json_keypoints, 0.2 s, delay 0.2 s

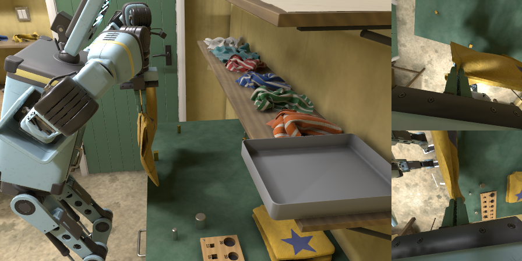R 342 -231 1208, 2 0 -100, 100 5 2, 4. L 339 189 1207, 1 1 -100, 5 -100 -1, 4. Base. Camera 411 -1126 1600, 9 88 -47, 99 -11 0
{"right": {"points": [339.4, -230.8, 1327.8, 330.0, -231.2, 1207.6, 353.5, -230.0, 1208.1]}, "left": {"points": [337.6, 188.3, 1327.1, 339.4, 177.4, 1207.0, 338.1, 200.9, 1207.1]}, "base": [0.0, 0.0, 0.000]}

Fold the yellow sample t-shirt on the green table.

{"right": {"points": [344.8, -232.6, 1301.6, 341.4, -232.0, 1181.0, 366.6, -230.8, 1183.0]}, "left": {"points": [373.4, 189.2, 1300.9, 381.7, 180.0, 1181.2, 380.6, 200.0, 1181.2]}, "base": [0.0, -0.1, 0.000]}
